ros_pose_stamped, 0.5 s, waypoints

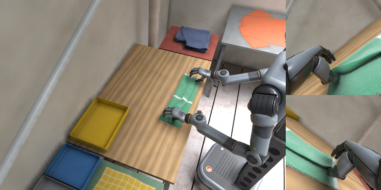R 563 -146 38, 58 13 -80, 78 18 60, 45, tips 17 16 123, 26 77 124, 6 78 124, -15 77 122. L 502 262 35, 58 12 -81, -79 -15 -59, 48, tips 17 -16 123, 27 -80 124, 6 -81 125, -15 -76 121. Base. Camera 77 1040 1234, 42 -51 -75, -77 -64 0
right_pose: {position: {x: 0.5628, y: -0.1455, z: 0.0383}, orientation: {x: 0.592, y: 0.742, z: 0.244, w: 0.197}}
right_gripper: {position: 0.0452}
right_thumb: {thumb_x: 0.0168, thumb_y: 0.0160, thumb_z: 0.1230}
right_index: {index_x: 0.0263, index_y: 0.0769, index_z: 0.1242}
right_middle: {middle_x: 0.0056, middle_y: 0.0784, middle_z: 0.1243}
right_ring: {ring_x: -0.0153, ring_y: 0.0773, ring_z: 0.1215}
left_pose: {position: {x: 0.5023, y: 0.2625, z: 0.0353}, orientation: {x: -0.734, y: 0.604, z: -0.196, w: 0.242}}
left_gripper: {position: 0.0477}
left_thumb: {thumb_x: 0.0168, thumb_y: -0.0161, thumb_z: 0.1232}
left_index: {index_x: 0.0266, index_y: -0.0802, index_z: 0.1245}
left_middle: {middle_x: 0.0056, middle_y: -0.0805, middle_z: 0.1245}
left_ring: {ring_x: -0.0152, ring_y: -0.0763, ring_z: 0.1211}
base: {forward: 0.0000, left: 0.0000, turn_left: 0.000}

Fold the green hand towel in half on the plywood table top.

right_pose: {position: {x: 0.5692, y: -0.1445, z: 0.0427}, orientation: {x: 0.592, y: 0.742, z: 0.244, w: 0.197}}
right_gripper: {position: 0.0460}
right_thumb: {thumb_x: 0.0167, thumb_y: 0.0151, thumb_z: 0.1231}
right_index: {index_x: 0.0268, index_y: 0.0777, index_z: 0.1250}
right_middle: {middle_x: 0.0056, middle_y: 0.0781, middle_z: 0.1243}
right_ring: {ring_x: -0.0158, ring_y: 0.0777, ring_z: 0.1215}
left_pose: {position: {x: 0.5070, y: 0.2631, z: 0.0388}, orientation: {x: -0.734, y: 0.604, z: -0.196, w: 0.242}}
left_gripper: {position: 0.0527}
left_thumb: {thumb_x: 0.0168, thumb_y: -0.0114, thumb_z: 0.1234}
left_index: {index_x: 0.0267, index_y: -0.0804, index_z: 0.1244}
left_middle: {middle_x: 0.0056, middle_y: -0.0806, middle_z: 0.1245}
left_ring: {ring_x: -0.0156, ring_y: -0.0801, ring_z: 0.1213}
